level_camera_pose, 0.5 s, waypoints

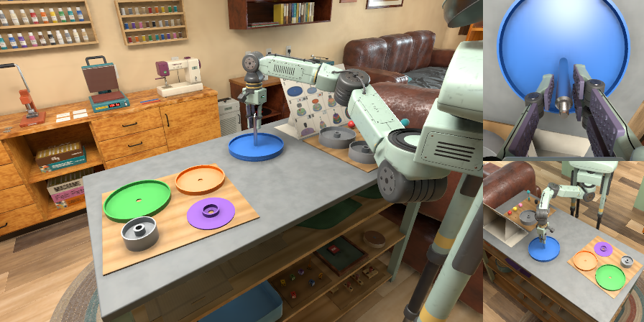R 35 404 1044, 0 100 0, -72 0 70, 24. Base. Camera 521, -3 48 87, 100 6 0
R509601511500600500428500570024 B500500500

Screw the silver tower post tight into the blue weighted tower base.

R509601511500600500405500468024
